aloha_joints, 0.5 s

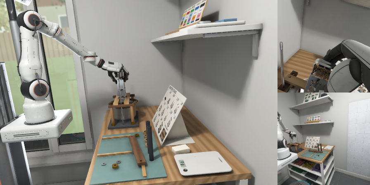R joints -48 0 127 -94 25 125, 508 404 320, 23 39 -89, 97 -4 23, 42, tips 22 32 176, 34 96 178, 9 94 178, -14 61 79, -31 59 72. Torso joints 586. Base. Camera 589 -1141 554, 3 98 -21, 100 -5 -8
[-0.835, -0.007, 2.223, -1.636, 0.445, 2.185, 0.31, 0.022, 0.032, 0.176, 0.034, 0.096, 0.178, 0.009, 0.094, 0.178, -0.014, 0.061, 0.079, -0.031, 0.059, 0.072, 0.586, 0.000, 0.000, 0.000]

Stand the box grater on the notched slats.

[-0.897, 0.015, 2.222, -1.730, 0.572, 2.182, 0.20, 0.026, 0.068, 0.166, 0.031, 0.078, 0.173, 0.008, 0.079, 0.172, -0.015, 0.062, 0.079, -0.031, 0.059, 0.072, 0.586, 0.000, 0.000, 0.000]
